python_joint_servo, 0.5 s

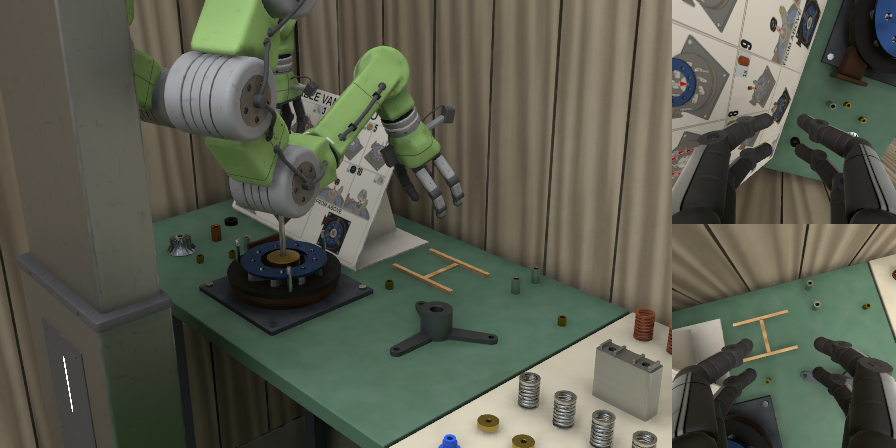R joints -21 -38 62 86 134 107 -93, 462 -109 180, 42 -7 -91, -21 -98 -2, 64, tips 18 -40 147, 18 40 147, -18 40 147, -18 -40 146. L joints 14 -27 68 71 121 147 122, 425 286 187, 0 0 -100, -96 -27 0, 25, tips 19 21 147, 18 -20 147, -18 -21 147, -18 21 147. Torso joints 842. Base. Camera -581 -1169 773, 56 72 -40, 78 -63 -3
right.servo_j([-0.359, -0.668, 1.088, 1.501, 2.339, 1.865, -1.621])
right.gripper.move(0.064)
right.move_thumb(0.018, -0.040, 0.147)
right.move_index(0.018, 0.040, 0.147)
right.move_middle(-0.018, 0.040, 0.147)
right.move_ring(-0.018, -0.040, 0.146)
left.servo_j([0.251, -0.480, 1.195, 1.245, 2.106, 2.567, 2.130])
left.gripper.move(0.025)
left.move_thumb(0.019, 0.021, 0.147)
left.move_index(0.018, -0.020, 0.147)
left.move_middle(-0.018, -0.021, 0.147)
left.move_ring(-0.018, 0.021, 0.147)
torso.move(0.842)
base.move(0.000, 0.000, 0.000)

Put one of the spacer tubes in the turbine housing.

right.servo_j([-0.005, -0.105, 1.000, 0.842, 2.430, 2.083, -2.029])
right.move_middle(-0.018, 0.040, 0.146)
right.move_ring(-0.018, -0.039, 0.147)
left.servo_j([0.252, -0.485, 1.199, 1.248, 2.105, 2.568, 2.128])
